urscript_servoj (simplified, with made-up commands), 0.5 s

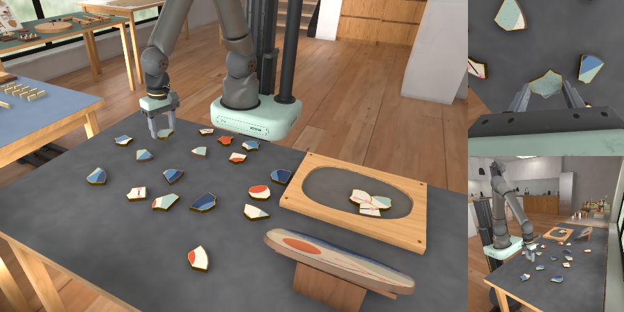R joints 18 16 5 127 -2 38 -83, 419 -88 832, 0 0 -100, 95 -31 0, 58. Torso joints 412. Base. Camera 1115 514 1339, -74 -37 -56, -46 89 1
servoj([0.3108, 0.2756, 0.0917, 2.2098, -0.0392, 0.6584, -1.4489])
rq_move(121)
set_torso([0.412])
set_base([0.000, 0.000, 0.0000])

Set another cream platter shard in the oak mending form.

servoj([0.0203, 0.1842, 0.1526, 2.2400, -0.0478, 0.7190, -0.8155])
rq_move(144)
